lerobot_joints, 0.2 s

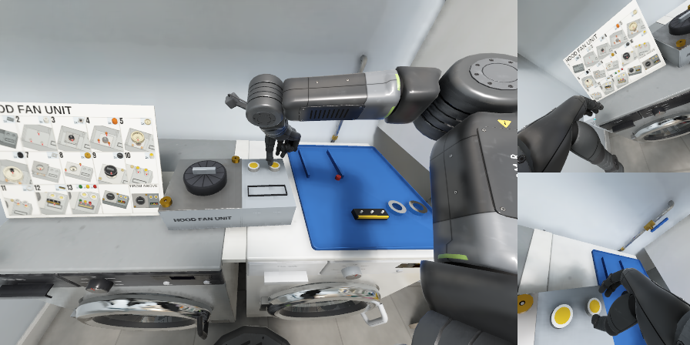R joints 130 38 -114 106 81 -98 116, 512 -233 134, 0 0 -100, 57 -82 0, 40, tips 15 19 125, 24 74 125, 6 75 126, -9 40 65, -21 39 59. L joints 125 100 -76 124 97 -92 20, 331 422 204, 0 0 -100, -100 9 0, 96, tips 15 12 123, 21 -106 124, 4 -106 125, -13 -107 122, -28 -104 102. Torso joints 204. Base. Head -20 35. Camera 141 -29 446, 69 -28 -67, -34 -94 5
{"right_j1.pos": 130.4, "right_j2.pos": 38.2, "right_j3.pos": -113.7, "right_j4.pos": 106.5, "right_j5.pos": 80.8, "right_j6.pos": -98.1, "right_j7.pos": 116.5, "right_grip.pos": 42, "right_thumb_x.pos": 14.6, "right_thumb_y.pos": 19.1, "right_thumb_z.pos": 124.8, "right_index_x.pos": 23.6, "right_index_y.pos": 74.2, "right_index_z.pos": 125.3, "right_middle_x.pos": 5.9, "right_middle_y.pos": 74.7, "right_middle_z.pos": 125.6, "right_ring_x.pos": -9.5, "right_ring_y.pos": 39.5, "right_ring_z.pos": 64.7, "right_little_x.pos": -21.4, "right_little_y.pos": 39.1, "right_little_z.pos": 59.4, "left_j1.pos": 124.8, "left_j2.pos": 100.1, "left_j3.pos": -75.5, "left_j4.pos": 123.6, "left_j5.pos": 97.0, "left_j6.pos": -91.9, "left_j7.pos": 19.8, "left_grip.pos": 100, "left_thumb_x.pos": 15.1, "left_thumb_y.pos": 12.0, "left_thumb_z.pos": 123.1, "left_index_x.pos": 21.1, "left_index_y.pos": -105.7, "left_index_z.pos": 124.2, "left_middle_x.pos": 4.0, "left_middle_y.pos": -106.2, "left_middle_z.pos": 125.3, "left_ring_x.pos": -12.5, "left_ring_y.pos": -106.9, "left_ring_z.pos": 121.5, "left_little_x.pos": -28.1, "left_little_y.pos": -104.4, "left_little_z.pos": 102.2, "t1.pos": 204.2, "forward.pos": 0.0, "left.pos": 0.0, "turn_left.pos": 0.0, "pan.pos": -20.1, "tilt.pos": 35.0}

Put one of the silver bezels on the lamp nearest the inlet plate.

{"right_j1.pos": 130.8, "right_j2.pos": 38.1, "right_j3.pos": -113.4, "right_j4.pos": 106.1, "right_j5.pos": 81.2, "right_j6.pos": -98.6, "right_j7.pos": 116.0, "right_grip.pos": 42, "right_thumb_x.pos": 14.6, "right_thumb_y.pos": 19.2, "right_thumb_z.pos": 124.8, "right_index_x.pos": 23.5, "right_index_y.pos": 74.3, "right_index_z.pos": 125.3, "right_middle_x.pos": 5.8, "right_middle_y.pos": 74.8, "right_middle_z.pos": 125.5, "right_ring_x.pos": -9.5, "right_ring_y.pos": 40.5, "right_ring_z.pos": 65.9, "right_little_x.pos": -21.3, "right_little_y.pos": 39.1, "right_little_z.pos": 59.8, "left_j1.pos": 124.8, "left_j2.pos": 100.1, "left_j3.pos": -75.5, "left_j4.pos": 123.6, "left_j5.pos": 97.0, "left_j6.pos": -91.9, "left_j7.pos": 19.8, "left_grip.pos": 100, "left_thumb_x.pos": 15.1, "left_thumb_y.pos": 12.0, "left_thumb_z.pos": 123.1, "left_index_x.pos": 21.1, "left_index_y.pos": -105.6, "left_index_z.pos": 124.2, "left_middle_x.pos": 4.0, "left_middle_y.pos": -106.2, "left_middle_z.pos": 125.3, "left_ring_x.pos": -12.5, "left_ring_y.pos": -106.9, "left_ring_z.pos": 121.5, "left_little_x.pos": -28.1, "left_little_y.pos": -104.4, "left_little_z.pos": 102.2, "t1.pos": 204.2, "forward.pos": 0.0, "left.pos": 0.0, "turn_left.pos": 0.0, "pan.pos": -20.0, "tilt.pos": 35.0}
